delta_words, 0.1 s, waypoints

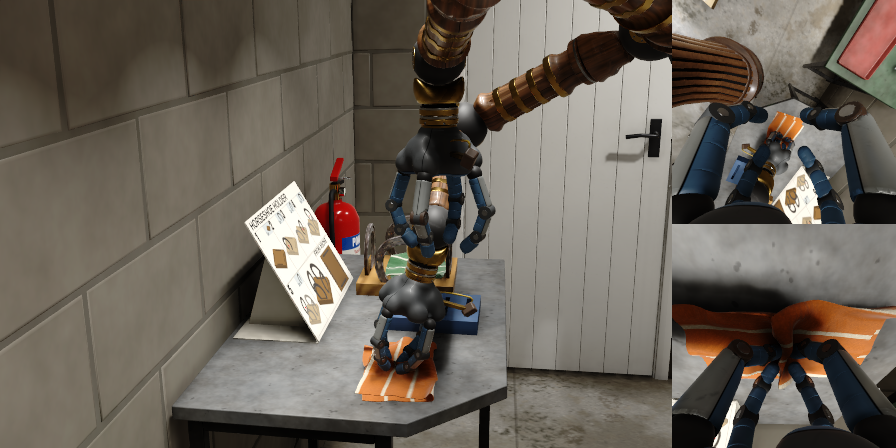R 99 660 1428, -26 97 4, -77 -18 -61, 21, tips 0 -18 178, 21 2 178, 0 23 179, -24 0 179. L 154 350 1204, 0 100 -3, -48 -2 -88, 69, tips 0 45 179, 45 0 179, 0 -44 179, -45 0 178. Base. Camera 682, -1 26 97, 100 3 0

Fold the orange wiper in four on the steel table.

R right 2 down 3 tipaway 0 close 7t500503501i497498501m500495500r505500500 L left 1 near 1 tipaway 0 open 1t500500500i500500500m500500500r500500500 B500501500
